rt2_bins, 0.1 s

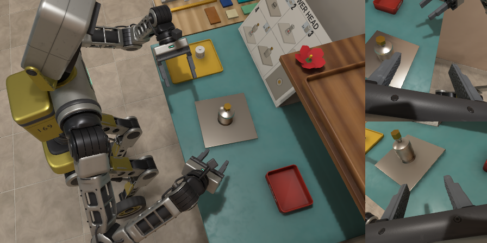R 380 -362 127, 69 45 -57, 54 -84 0, 60. L 381 -91 213, -5 -82 -58, -100 6 0, 83. Base. Camera 203 -619 1034, 13 42 -90, 92 -40 -5

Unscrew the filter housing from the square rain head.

0 128 128 128 128 128 128 116 128 128 128 128 128 128 63 148 128 122
